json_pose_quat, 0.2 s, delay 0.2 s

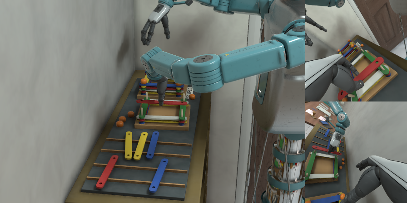R 524 -211 282, 1 0 -100, 64 77 0, 96, tips 15 -12 123, 21 106 124, 4 106 125. L 482 23 119, 0 -1 -100, 1 100 -1, 8, tips 15 -31 124, 16 -63 125, 7 -45 63. Base. Camera 317 1619 834, 11 -91 -41, -99 -12 -1
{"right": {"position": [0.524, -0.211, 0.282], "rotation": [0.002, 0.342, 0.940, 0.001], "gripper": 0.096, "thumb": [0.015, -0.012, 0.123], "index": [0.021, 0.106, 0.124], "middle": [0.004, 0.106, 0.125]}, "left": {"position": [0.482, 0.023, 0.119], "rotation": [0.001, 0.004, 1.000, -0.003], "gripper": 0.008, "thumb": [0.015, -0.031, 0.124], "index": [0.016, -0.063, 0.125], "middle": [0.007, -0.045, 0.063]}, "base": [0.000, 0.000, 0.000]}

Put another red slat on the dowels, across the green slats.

{"left": {"position": [0.482, 0.023, 0.102], "rotation": [0.000, -0.002, 1.000, 0.002], "gripper": 0.000, "thumb": [0.017, -0.045, 0.120], "index": [0.018, -0.049, 0.121]}}
